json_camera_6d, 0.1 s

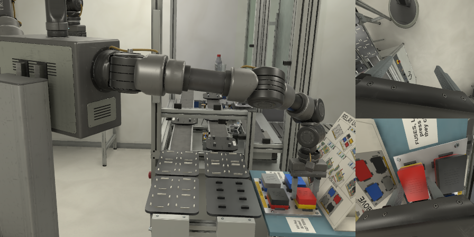R 420 253 1241, -2 97 26, -100 -3 5, 55. L -437 -270 1574, -2 96 26, -84 -16 51, 110. Base. Camera 598, 2 -96 -26
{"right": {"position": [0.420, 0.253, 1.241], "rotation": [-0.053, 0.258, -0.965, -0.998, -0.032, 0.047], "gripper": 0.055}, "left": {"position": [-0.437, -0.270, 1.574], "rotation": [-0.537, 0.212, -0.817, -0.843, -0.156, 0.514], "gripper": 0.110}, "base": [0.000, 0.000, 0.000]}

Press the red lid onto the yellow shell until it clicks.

{"right": {"position": [0.420, 0.253, 1.242], "rotation": [-0.053, 0.258, -0.965, -0.998, -0.032, 0.047], "gripper": 0.045}, "left": {"position": [-0.436, -0.270, 1.574], "rotation": [-0.537, 0.211, -0.817, -0.843, -0.156, 0.514], "gripper": 0.110}, "base": [0.000, 0.000, 0.000]}
